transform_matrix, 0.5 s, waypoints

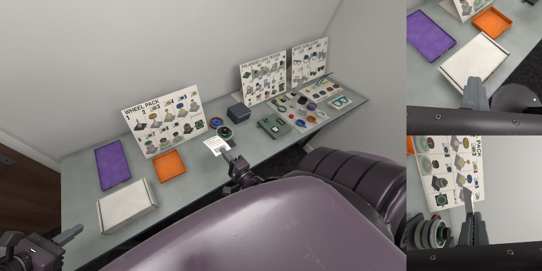R 348 -266 1102, 100 0 -9, 9 0 100, 0. L 347 278 1095, 43 -51 -74, -77 -64 0, 0. Base. Head -30 54. Camera 115 -38 1648, 51 -29 -81, -50 -87 0
right matrix: -0.001 0.087 0.996 0.348 1.000 0.001 0.000 -0.266 -0.001 0.996 -0.087 1.102; gripper: 0.000
left matrix: 0.472 -0.770 0.430 0.347 -0.574 -0.638 -0.513 0.278 0.669 -0.005 -0.743 1.095; gripper: 0.000
base: 0.000 0.000 0.000
head: -0.526 0.941

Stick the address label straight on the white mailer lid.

right matrix: 0.007 0.081 0.997 0.348 1.000 0.005 -0.008 -0.264 -0.006 0.997 -0.081 1.103
left matrix: 0.473 -0.769 0.431 0.347 -0.573 -0.640 -0.512 0.281 0.669 -0.005 -0.743 1.094
base: -0.030 0.128 -0.003
head: -0.525 0.942
